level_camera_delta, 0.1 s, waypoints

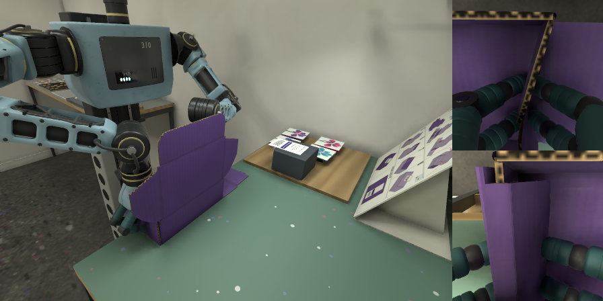R -176 406 394, 0 100 0, 62 0 78, 18, tips 18 -18 107, 19 16 106, -19 16 106, -19 -18 107. L -59 394 545, -4 100 -5, 62 7 78, 0, tips 18 6 130, 19 -8 130, -19 -7 130, -19 7 130. Base. Camera 416, 1 45 89, 100 -3 0

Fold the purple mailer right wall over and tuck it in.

R497506497500500500482t500507495i500492496m500492496r500512493 L500501499500500501500t500489495i500518490m500517491r500481490 B500500500
